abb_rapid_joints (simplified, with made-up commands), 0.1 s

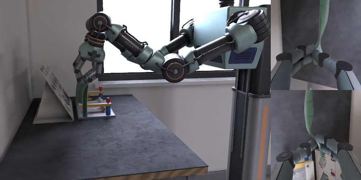R joints 55 -13 71 0 -112 8, 672 -90 245, 24 18 -95, 97 2 25, 1, tips 0 -7 145, 12 6 147, -12 18 144. L joints 55 -15 72 -2 -112 10, 670 81 245, 24 -17 -95, -97 -2 -25, 0, tips 0 1 143, 12 -8 146, -12 -13 145. Torso joints 706. Base. Camera 719 1169 426, -21 -96 -19, -98 22 1
T_ROB_R: MoveAbsJ [55.4,-13.5,71.4,0.4,-111.7,7.9], v10, fine, tool0;
T_ROB_R: g_MoveTo 1.3;
T_ROB_R: Set_thumb [0.0,-6.5,144.7];
T_ROB_R: Set_index [11.5,6.2,147.4];
T_ROB_R: Set_middle [-11.5,17.6,144.5];
T_ROB_L: MoveAbsJ [55.1,-15.0,71.7,-1.5,-111.6,10.1], v10, fine, tool0;
T_ROB_L: g_MoveTo 0.0;
T_ROB_L: Set_thumb [0.0,0.8,143.3];
T_ROB_L: Set_index [11.5,-8.3,146.4];
T_ROB_L: Set_middle [-11.5,-12.7,144.7];
Set_torso [705.7];
Set_base [0.0,0.0,0.0];

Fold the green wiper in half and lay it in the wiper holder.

T_ROB_R: MoveAbsJ [55.4,-13.4,71.4,0.5,-111.7,7.9], v400, fine, tool0;
T_ROB_R: g_MoveTo 0.5;
T_ROB_R: Set_thumb [0.0,3.1,140.1];
T_ROB_R: Set_index [11.5,-5.1,142.6];
T_ROB_R: Set_middle [-11.5,18.3,144.6];
T_ROB_L: MoveAbsJ [55.2,-15.0,71.7,-1.6,-111.5,10.1], v400, fine, tool0;
T_ROB_L: Set_thumb [0.0,-5.0,140.3];
T_ROB_L: Set_index [11.5,1.1,142.4];
T_ROB_L: Set_middle [-11.5,-10.5,143.8];
Set_base [-18.3,-60.8,-0.2];
